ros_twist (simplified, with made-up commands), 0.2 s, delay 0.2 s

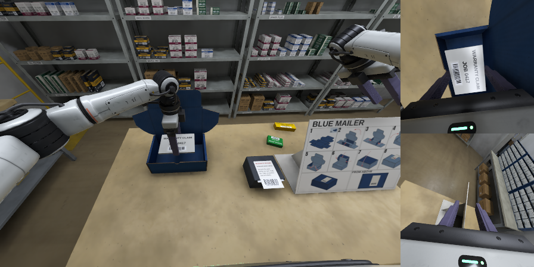R 507 -656 317, -34 -74 -58, -87 1 50, 50. L 531 73 122, 0 0 -100, 100 -1 0, 104. Base. Camera 151 -5 558, 70 -4 -72, -6 -100 0

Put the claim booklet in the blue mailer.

right_twist: {linear: {x: 0.000, y: 0.000, z: 0.000}, angular: {x: 0.00, y: 0.00, z: 0.00}}
right_gripper: {position: 0.050}
left_twist: {linear: {x: 0.003, y: 0.001, z: -0.204}, angular: {x: 0.00, y: -0.01, z: 0.02}}
left_gripper: {position: 0.098}
cmd_vel: {linear: {x: 0.000, y: 0.000}, angular: {z: 0.00}}
